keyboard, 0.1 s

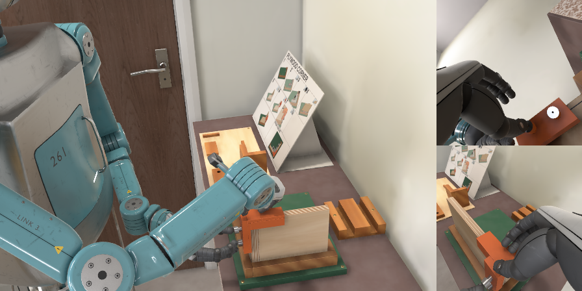R 26 627 820, -35 85 39, 81 7 58, 24, tips 15 27 124, 21 66 125, 4 66 125. L -27 678 782, 99 1 13, -13 0 99, 39, tips 15 -20 124, 21 -74 125, 4 -74 125. Base. Camera 816, -4 50 87, 100 8 0

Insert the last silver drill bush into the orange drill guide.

R> z2 L> d3 x1
